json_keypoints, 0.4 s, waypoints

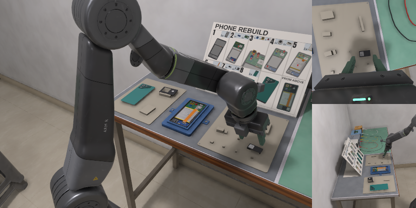R 503 -287 57, 37 -18 -91, -11 -98 15, 53. Base. Camera -126 -405 602, 65 50 -57, 58 -82 -6
{"arm": {"points": [459.0, -265.2, 166.8, 507.5, -251.0, 51.9, 499.2, -322.9, 62.9]}, "base": [0.0, 0.0, 0.000]}

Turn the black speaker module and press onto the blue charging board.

{"arm": {"points": [469.6, -272.6, 162.5, 509.4, -254.1, 45.0, 501.9, -326.4, 53.8]}, "base": [0.1, -0.4, 0.000]}
